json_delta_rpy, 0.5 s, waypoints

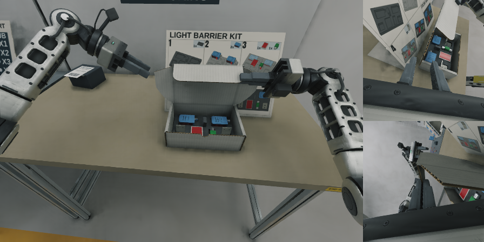R 545 -88 195, -7 100 0, 41 3 -91, 2. L 551 203 193, 23 -79 -57, -96 -28 0, 30. Base. Head 10 42. Camera 122 14 394, 73 13 -67, 17 -98 0

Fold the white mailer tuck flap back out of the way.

{"right": {"position": {"x": -4.8, "y": -0.5, "z": 15.5}, "rotation": {"roll": -1.6, "pitch": 21.0, "yaw": -0.3}, "grip": 0.31}, "left": {"position": {"x": 0.1, "y": 0.4, "z": 0.0}}, "base": {"forward": 0.0, "left": 0.1, "turn_left": 0.0}}
